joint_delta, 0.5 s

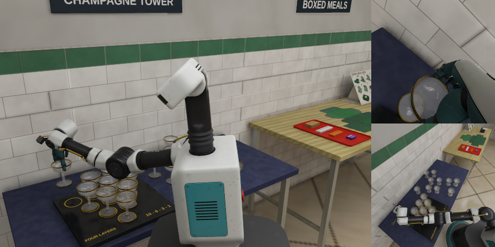R joints 70 18 40 -11 -73 32, 690 -488 173, 0 0 -100, 69 -72 0, 79, tips 15 1 125, 21 94 126, 4 95 125, -13 90 122, -28 92 108. Torso joints 261. Base. Camera 0 749 825, 9 -94 -33, -100 -10 0

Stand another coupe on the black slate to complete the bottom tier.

R506506482506511497485t501529499i499484501m500491500r500496500l500500500 B500584495
